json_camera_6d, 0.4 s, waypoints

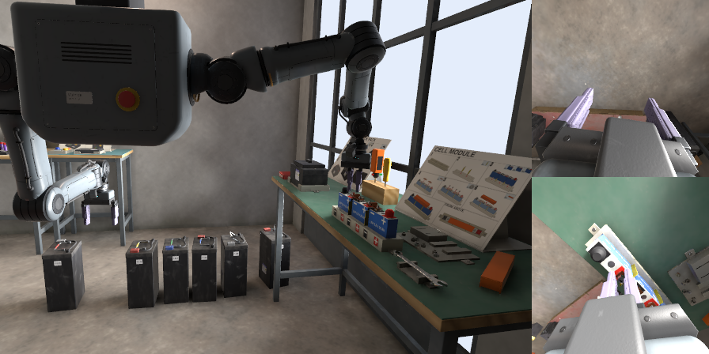R 304 38 1105, -3 98 19, 95 9 -30, 16. L -643 173 1242, -4 98 19, 100 2 7, 94. Base. Camera 1175, 3 -98 -19
{"right": {"position": [0.304, 0.038, 1.105], "rotation": [0.310, -0.166, 0.936, 0.950, 0.088, -0.299], "gripper": 0.016}, "left": {"position": [-0.643, 0.173, 1.242], "rotation": [-0.063, -0.188, 0.980, 0.997, 0.023, 0.068], "gripper": 0.094}, "base": [0.000, 0.000, 0.000]}

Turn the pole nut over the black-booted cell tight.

{"right": {"position": [0.298, 0.038, 1.104], "rotation": [-0.595, -0.170, 0.785, 0.802, -0.078, 0.592], "gripper": 0.016}, "left": {"position": [-0.643, 0.173, 1.242], "rotation": [-0.062, -0.188, 0.980, 0.997, 0.022, 0.068], "gripper": 0.094}, "base": [0.000, 0.000, 0.000]}
